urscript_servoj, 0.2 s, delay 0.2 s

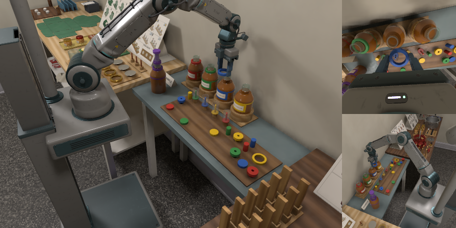R joints 18 46 25 81 -21 58 9, 660 -26 217, 0 0 -100, 4 -100 0, 54. Torso joints 552. Base. Camera -25 -903 816, 34 72 -61, 90 -44 -2
servoj([0.3100, 0.7953, 0.4337, 1.4087, -0.3662, 1.0130, 0.1588])
rq_move(130)
set_torso([0.552])
set_base([0.000, 0.000, 0.0000])

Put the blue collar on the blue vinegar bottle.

servoj([0.2631, 0.8797, 0.4376, 1.2811, -0.3891, 1.0576, 0.0961])
rq_move(153)
